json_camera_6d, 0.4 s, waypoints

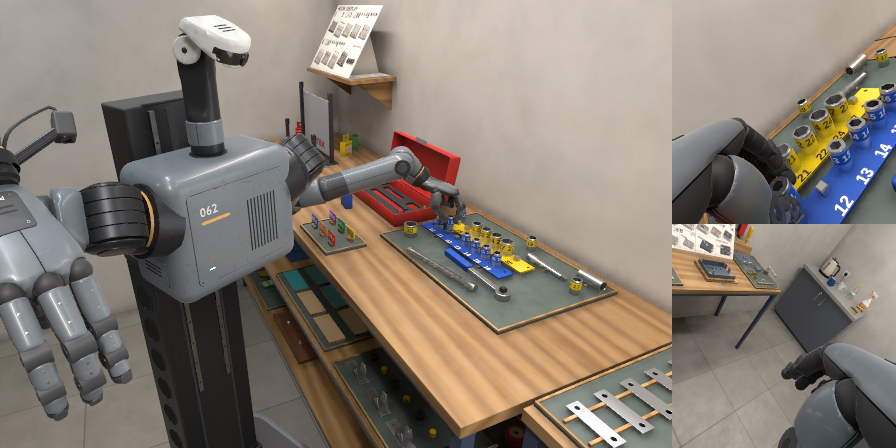R -219 99 398, 2 91 42, 75 27 -60, 96, tips 17 -13 122, 29 106 123, 6 107 125, -18 107 121. L 326 -13 1391, 20 95 25, -98 19 7, 12, tips 18 -37 122, 25 -65 125, 6 -66 124, -14 -43 56. Base. Camera 1453, -2 -91 -42
{"right": {"position": [-0.219, 0.099, 0.398], "rotation": [0.662, -0.327, 0.674, 0.750, 0.270, -0.604], "gripper": 0.096, "thumb": [0.017, -0.013, 0.122], "index": [0.029, 0.106, 0.123], "middle": [0.006, 0.107, 0.125], "ring": [-0.018, 0.107, 0.121]}, "left": {"position": [0.326, -0.013, 1.391], "rotation": [-0.020, 0.261, -0.965, -0.979, 0.189, 0.072], "gripper": 0.012, "thumb": [0.018, -0.037, 0.122], "index": [0.025, -0.065, 0.125], "middle": [0.006, -0.066, 0.124], "ring": [-0.014, -0.043, 0.056]}, "base": [0.000, 0.000, 0.000]}

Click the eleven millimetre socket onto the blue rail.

{"right": {"position": [-0.218, 0.098, 0.399], "rotation": [0.662, -0.328, 0.674, 0.750, 0.270, -0.604], "gripper": 0.096, "thumb": [0.017, -0.013, 0.122], "index": [0.029, 0.106, 0.124], "middle": [0.006, 0.107, 0.125], "ring": [-0.018, 0.107, 0.121]}, "left": {"position": [0.326, -0.013, 1.393], "rotation": [-0.021, 0.260, -0.965, -0.979, 0.189, 0.072], "gripper": 0.000, "thumb": [0.025, -0.081, 0.093], "index": [0.023, -0.036, 0.111], "middle": [0.006, -0.040, 0.111], "ring": [-0.014, -0.043, 0.056]}, "base": [0.000, 0.000, 0.000]}
